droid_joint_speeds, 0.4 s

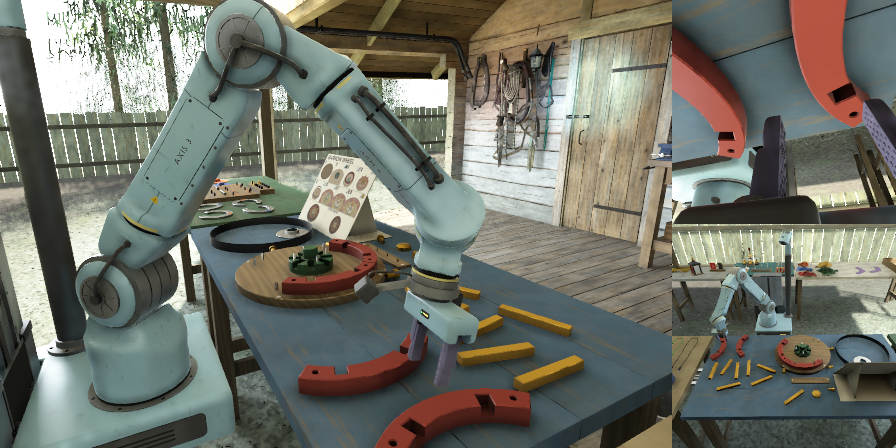R joints 40 31 6 108 -28 61 -39, 411 -279 93, -21 2 -98, -8 -100 0, 52. Torso joints 509. Base. Camera 96 -682 413, 42 87 -25, 90 -44 -3

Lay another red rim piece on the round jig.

[0.00, 0.00, 0.00, 0.00, 0.00, 0.00, -0.01, 0.28, 0.000, 0.000, -0.031, -0.001]
